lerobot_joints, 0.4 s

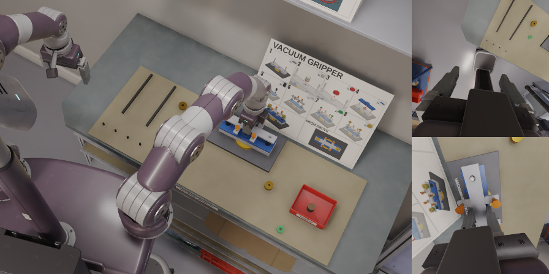R joints 23 58 26 57 0 38 83, 513 -380 112, -1 0 -100, -96 27 1, 28. L joints -8 1 28 102 0 49 7, 396 142 370, 0 0 -100, 0 -100 0, 94. Torso joints 920. Base. Camera -349 -407 1627, 46 9 -88, 25 -97 3
{"right_j1.pos": 22.8, "right_j2.pos": 58.1, "right_j3.pos": 26.4, "right_j4.pos": 57.3, "right_j5.pos": -0.3, "right_j6.pos": 38.4, "right_j7.pos": 82.8, "right_grip.pos": 29, "left_j1.pos": -7.7, "left_j2.pos": 0.5, "left_j3.pos": 28.2, "left_j4.pos": 102.1, "left_j5.pos": 0.3, "left_j6.pos": 48.8, "left_j7.pos": 7.5, "left_grip.pos": 100, "t1.pos": 920.2, "forward.pos": 0.0, "left.pos": 0.0, "turn_left.pos": 0.0}

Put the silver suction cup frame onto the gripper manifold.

{"right_j1.pos": 22.8, "right_j2.pos": 59.4, "right_j3.pos": 26.4, "right_j4.pos": 56.5, "right_j5.pos": -0.3, "right_j6.pos": 37.7, "right_j7.pos": 82.8, "right_grip.pos": 24, "left_j1.pos": -7.7, "left_j2.pos": 0.5, "left_j3.pos": 28.2, "left_j4.pos": 102.1, "left_j5.pos": 0.3, "left_j6.pos": 48.8, "left_j7.pos": 7.5, "left_grip.pos": 100, "t1.pos": 920.2, "forward.pos": 0.0, "left.pos": 0.0, "turn_left.pos": 0.0}
